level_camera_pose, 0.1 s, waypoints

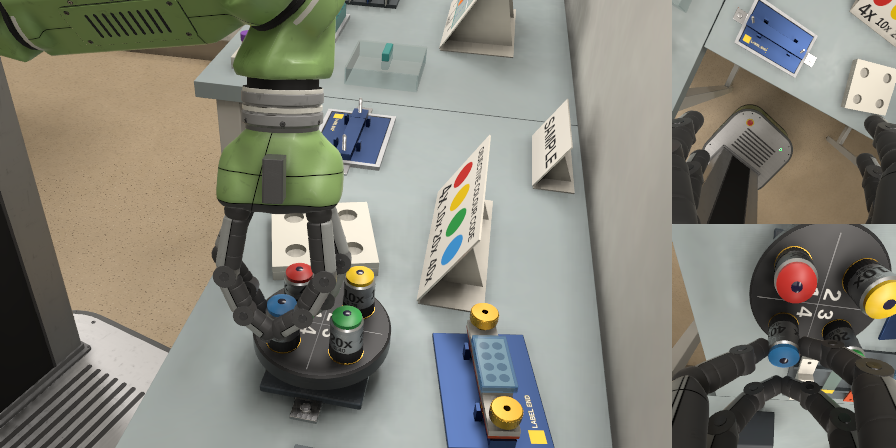R -39 389 404, -2 93 -36, 100 0 -6, 20, tips 18 -18 146, 18 18 146, -18 2 144, -18 -7 146. L -108 260 826, 19 98 -11, 25 -15 -96, 126, tips 18 74 147, 18 -74 147, -18 -74 147, -18 74 147. Camera 481, 1 60 80, 100 -2 0
R490597351498593464600500494020t500500500i500500500m500500500r500500500 L473565457519598489525485404126t500500500i500500500m500500500r500500500

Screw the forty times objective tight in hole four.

R490597351498593464600500494016t501499500
